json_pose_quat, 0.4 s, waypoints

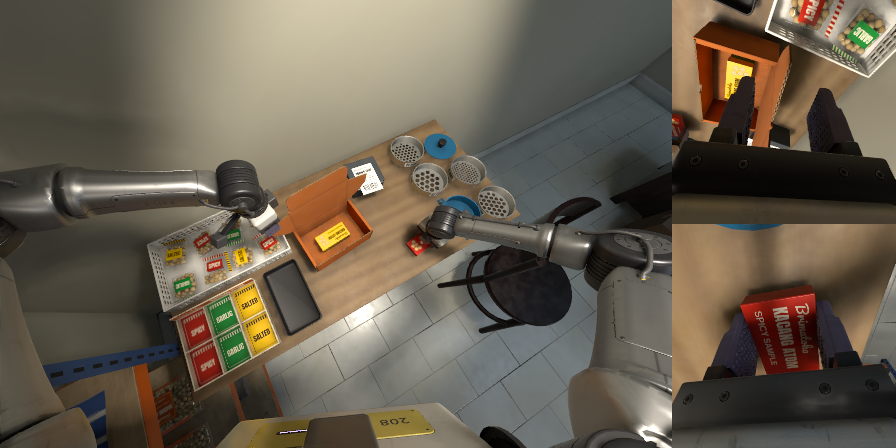R 444 -343 31, 9 -15 -98, -85 -52 0, 53. L 451 155 246, 0 0 -100, 80 60 0, 50. Base. Head -5 69. Camera 216 -4 796, 36 -3 -93, -8 -100 0
{"right": {"position": [0.444, -0.343, 0.031], "rotation": [0.044, 0.869, -0.487, 0.075], "gripper": 0.053}, "left": {"position": [0.451, 0.155, 0.246], "rotation": [0.001, 0.449, 0.894, -0.001], "gripper": 0.050}, "base": [0.000, 0.000, 0.000], "head": [-0.081, 1.197]}

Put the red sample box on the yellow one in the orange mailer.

{"right": {"position": [0.445, -0.317, 0.106], "rotation": [0.044, 0.866, -0.492, 0.076], "gripper": 0.051}}
